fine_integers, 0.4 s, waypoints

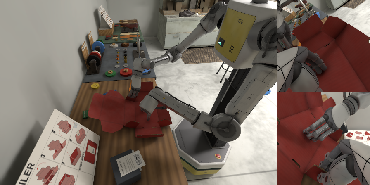R 660 -13 64, 38 0 -93, 0 100 0, 0, tips 17 42 133, 25 55 135, 6 56 134, -12 55 132. L 569 129 18, -2 0 -100, -11 99 0, 63, tips 12 -11 134, 25 -90 135, 7 -90 134, -11 -92 131. Base. Camera 636 709 715, -2 -76 -65, -100 5 -2
66048,-1281,6376,-69,27545,0,0,1717,4177,13330,2498,5470,13480,647,5560,13446,-1155,5519,13159,56936,12902,1797,1680,-31162,28,6288,1211,-1100,13376,2477,-9043,13518,725,-8973,13431,-1114,-9190,13127,0,0,0

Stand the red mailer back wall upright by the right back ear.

64251,-1234,6218,-53,24780,91,0,2017,7777,11431,1966,3374,12376,567,4579,12902,-1155,4745,12773,56854,13096,913,1739,-31102,-59,6176,1210,-1202,13395,2423,-9024,13528,684,-9060,13543,-1117,-9224,13125,-8,5,-1
